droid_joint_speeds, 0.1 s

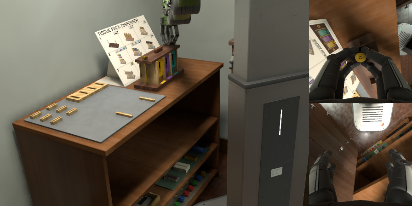R joints -17 -59 58 114 119 149 46, 261 -144 126, 0 0 -100, 0 100 0, 126, tips 18 -74 147, 18 74 147, -18 74 147, -18 -74 147. L joints -13 52 2 52 130 134 159, 659 68 167, 0 0 -100, -96 -28 0, 4, tips 19 8 147, 18 -12 147, -18 -8 147, -18 8 147. Torso joints 730. Base. Camera -1103 723 672, 87 -27 -41, -32 -94 -7

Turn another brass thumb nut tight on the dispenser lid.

[0.00, 0.00, 0.00, -0.01, 0.00, 0.00, 0.00, 0.00, 0.000, 0.000, 0.000, 0.000, 0.000, 0.000, 0.000, 0.000, 0.000, 0.000, 0.000, 0.000, 0.01, 0.00, 0.04, -0.09, 0.05, -0.07, -0.85, 1.00, 0.001, 0.011, -0.005, 0.000, 0.028, -0.008, 0.000, -0.014, -0.009, 0.000, 0.014, -0.008, 0.000, 0.000, 0.000, 0.00]
